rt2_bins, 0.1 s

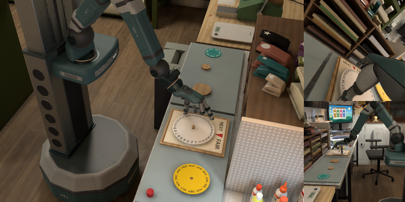R 628 -95 53, 32 -7 -95, 93 -18 32, 73, tips 17 -13 123, 15 106 124, 6 44 74. Camera 853 -1060 1002, -30 68 -67, 92 40 0

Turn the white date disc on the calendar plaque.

0 127 131 130 128 128 129 70 128 128 128 128 128 128 128 128 128
